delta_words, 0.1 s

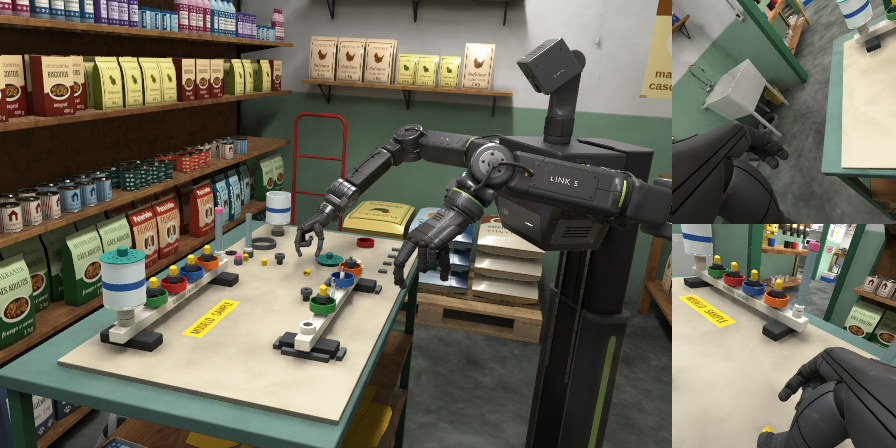R -49 522 1517, 3 87 -49, -100 0 -6, 20, tips 13 17 104, 13 62 105, 6 37 62, -8 34 56, -17 33 50. L 156 333 874, 0 100 0, 91 0 42, 69, tips 13 2 105, 20 -80 105, 5 -80 105, -8 -33 55, -18 -33 50. Base. Camera 598, 1 28 96, 100 -5 0

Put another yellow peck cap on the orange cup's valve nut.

R down 3 tipnear 6 cw 11t500500500m500499500l500500500 L right 0 close 1t500499500i500500500m500500500r500499499l500500500 B500500500
